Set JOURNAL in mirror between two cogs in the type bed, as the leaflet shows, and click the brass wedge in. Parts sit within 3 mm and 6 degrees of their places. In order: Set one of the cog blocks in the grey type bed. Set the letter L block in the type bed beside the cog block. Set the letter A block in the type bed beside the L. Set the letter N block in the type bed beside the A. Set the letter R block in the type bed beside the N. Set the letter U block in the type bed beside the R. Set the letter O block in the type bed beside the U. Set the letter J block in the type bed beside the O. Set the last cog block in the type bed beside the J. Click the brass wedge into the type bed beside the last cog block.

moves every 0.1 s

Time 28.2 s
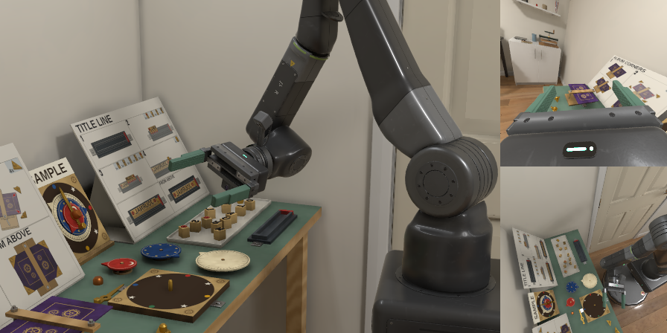C515 R476588555427507432434466567110e537492582

R501499499
B503496500
B509486500
B517473500
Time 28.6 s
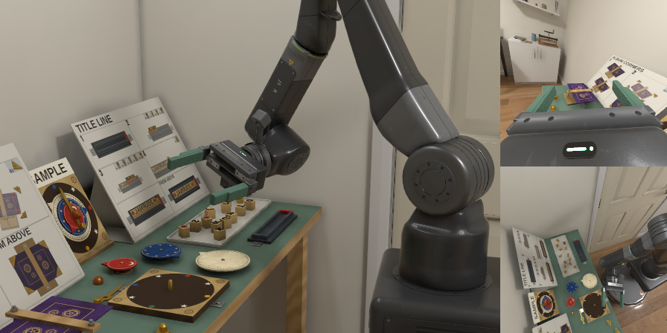C515 R474588559427507432434466567110e536492585

B524463499
B528456499
B529455500
B528458500
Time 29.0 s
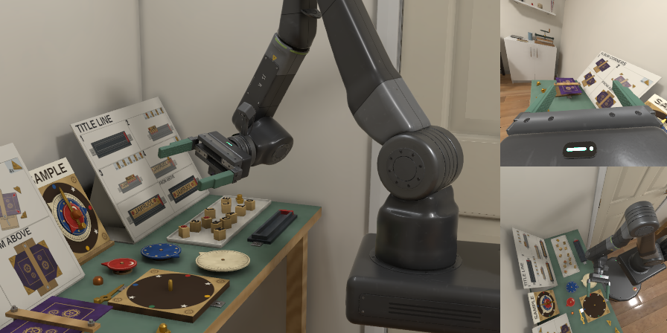C515 R467588582427507432434466567110e530492606

B523465499
B515476499
B507489500
hold
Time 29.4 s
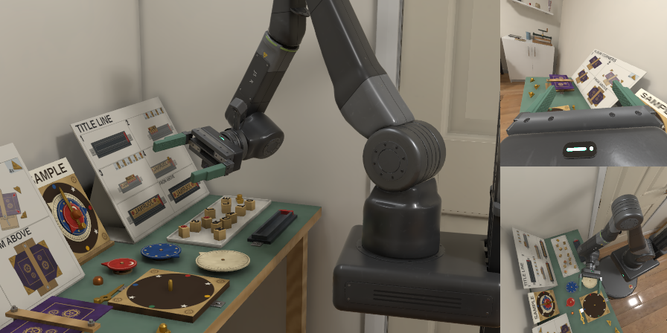C515 R464588592427507432434466567110e525492619

hold
R500500500
hold
hold
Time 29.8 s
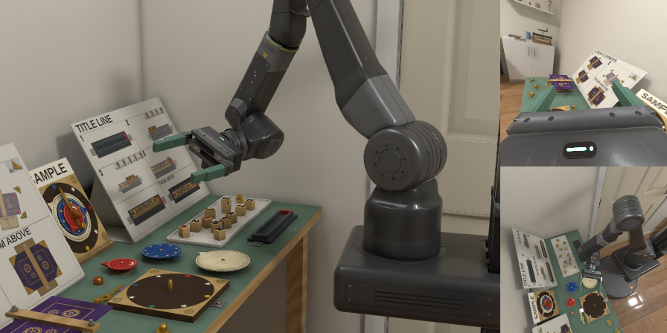C515 R464588592427507432434466567110e525492618

hold
R501498501502499502460
R502497505506498504460
R503494513513496509460
R503490522520494514500
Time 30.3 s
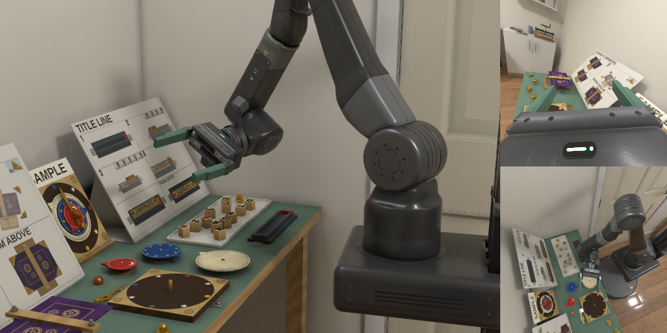C515 R464587595429509430435455561110e527491619

R504487528526492518500
R505486531530491521460
R505485533531490522463
R504486534531489521500
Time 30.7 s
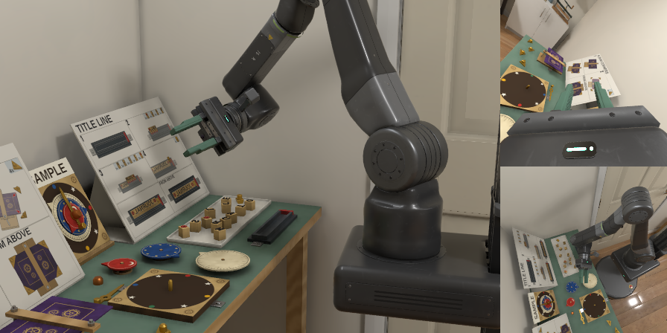C515 R466581609435519427450417524033e535487618

R504486534531489520500
R504486533531489520500
R504486533531488520500
R504487534531488519500
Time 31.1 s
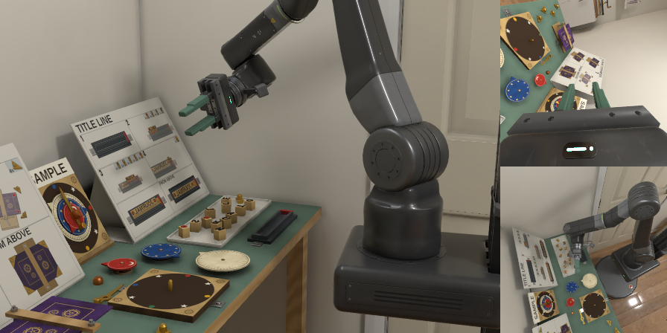C515 R468575624440534428479406474033e541485616

R504486535531487518500
R504486535531486517500
R503487534531486516500
R503487535531486515500
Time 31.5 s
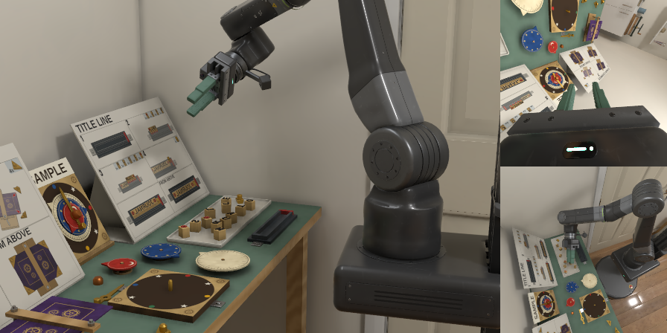C515 R469569641443551435513428432033e544483615

R504486535532486514500
R504486535531485513500
R503487534530485511500
R503488533528486509500
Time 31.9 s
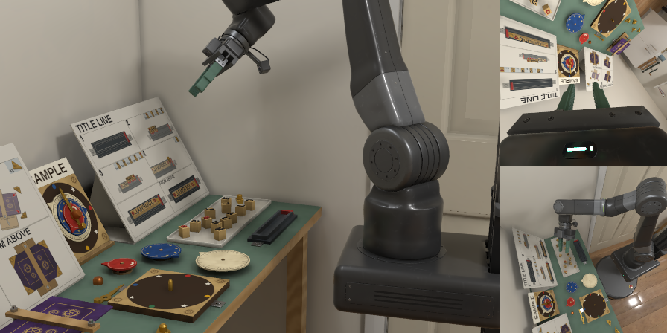C515 R470563657444566450542471414033e546482614

R503489526523488507500
R502492519518491505500
R501495511511495503500
R501498504505498501500
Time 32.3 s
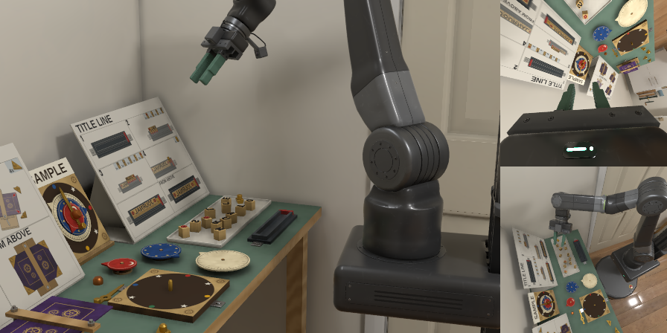C515 R471560667445574461556499417033e547482613

hold
R500499499
hold
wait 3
R501499497
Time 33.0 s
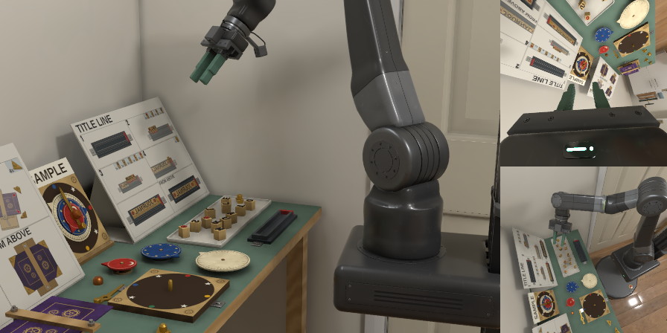C515 R471560667445574462556500417033e547482613

hold
hold
R501499498
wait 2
R501500499
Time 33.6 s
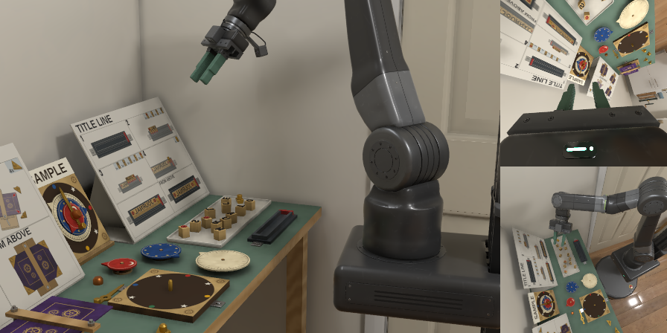C515 R471560667445574462556500417033e548482613

R501503499e500504500
R500508499e500509500
R500512499e500513500
R500515499e500516500
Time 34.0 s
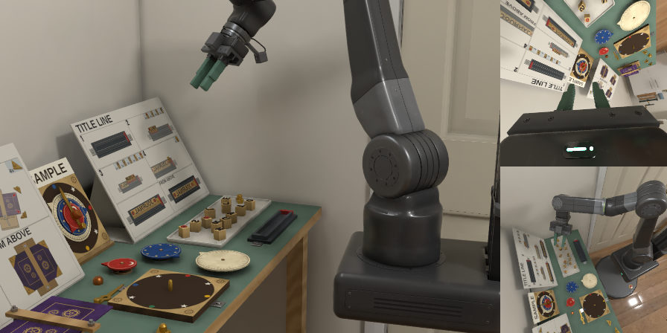C515 R471564667445574462556500417033e547485613

R501519499e500519500
R501522498e500521501
R501524498e499521501
R500521499e500520501
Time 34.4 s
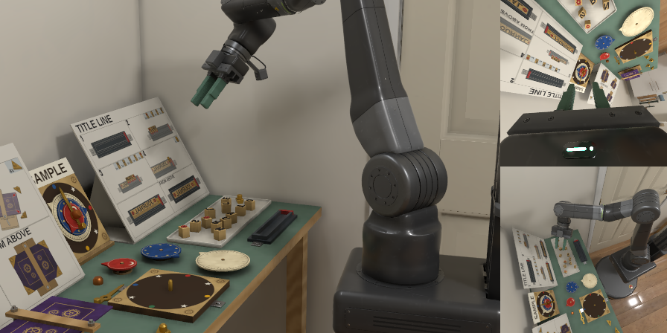C515 R471575667445574462556500417033e547494613

R500519499e500520500
R501520499e500520500
R501519499e500520500
R500519499e500520500
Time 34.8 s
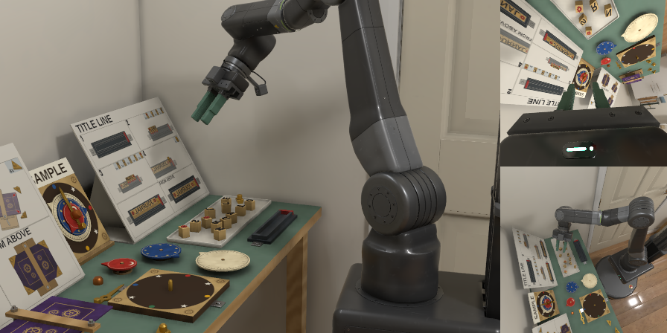C515 R471584667445574462556500417033e547503613

R500520498e500520500
R501519498e500520500
R501519499e500520500
R500519499e500520500
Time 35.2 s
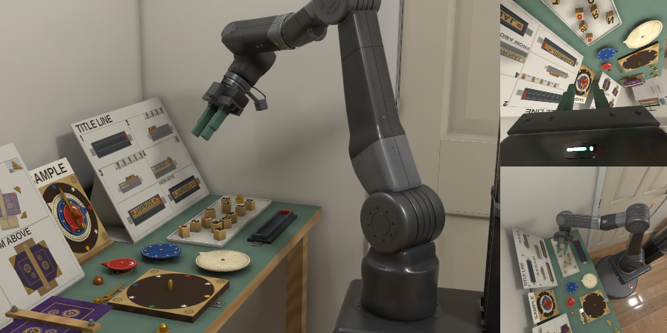C515 R471593667445574462556500417033e547512613

R500518499e500520500
R501519499e500520500
R501519499e500520500
R500519499e500520500
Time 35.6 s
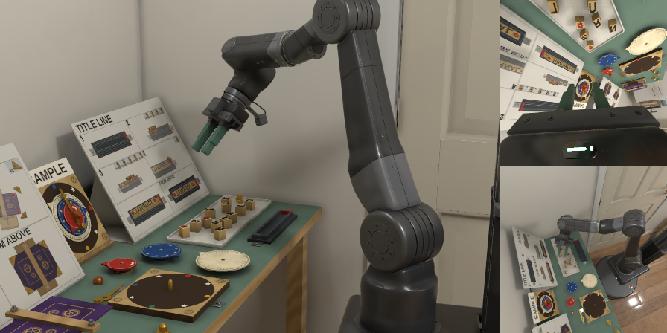C515 R471602667445574462556500417033e547521613

R500518499e500520500
R501519499e500520500
R501520499e500520500
R500519499e500520500
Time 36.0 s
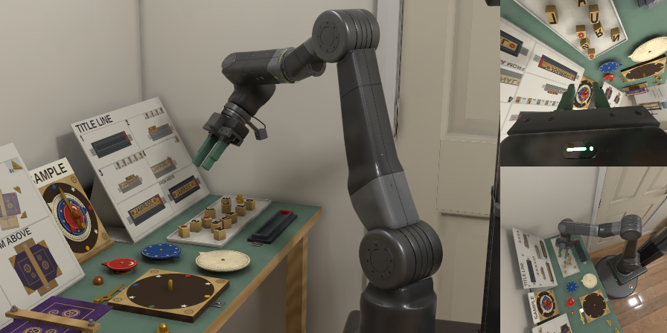C515 R471611667445574462556500417033e547530613

R500518499e500520500
R501519498e500520500
R501520498e500520500
R500519499e500520500
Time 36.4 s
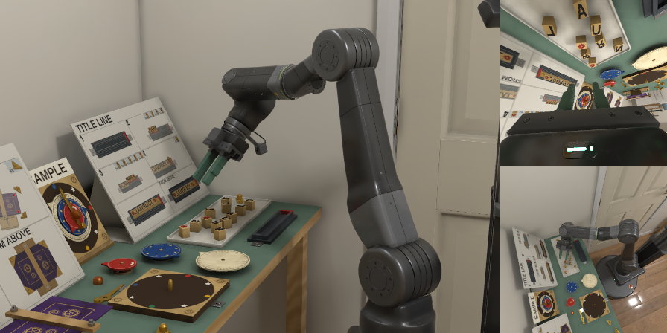C515 R471620667445574462556500417033e547539613

R500518499e500520500
R501519499e500520500
R501517499e501520499
R500513499e501520498
